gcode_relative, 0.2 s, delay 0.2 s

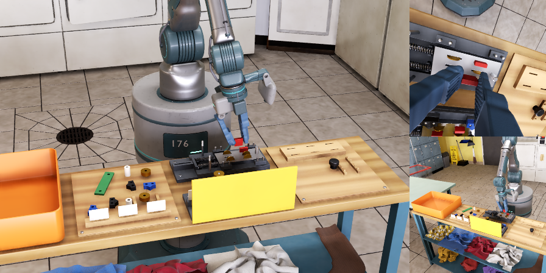R 436 140 885, -3 19 -98, -15 97 19, 23. Base. Camera 1927 -116 1725, -87 9 -48, 10 99 0

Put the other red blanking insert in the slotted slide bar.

G91 G1 X1.3 Y-1.6 Z-5.9 A0.0 B0.0 C0.0 S18.5
